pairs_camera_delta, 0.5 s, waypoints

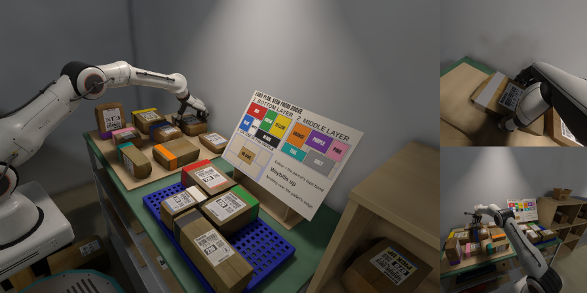R -170 -140 1326, -22 75 63, 75 -28 60, 115, tips 23 -2 177, 29 134 178, 5 134 178, -18 133 172, -38 134 152. Base. Camera 625, 8 -86 -51

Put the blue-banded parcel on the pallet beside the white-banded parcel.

position x=+0 y=+0 z=+0 rotation rx=+0.0 ry=-0.1 rz=+0.1 grip=+10 thumb thumb_x=-2 thumb_y=-4 thumb_z=+0 index index_x=+0 index_y=+5 index_z=+0 middle middle_x=+0 middle_y=+6 middle_z=+0 ring ring_x=+0 ring_y=+8 ring_z=+0 little little_x=-1 little_y=+7 little_z=-3 | base forward=+0 left=+0 turn_left=+0.0
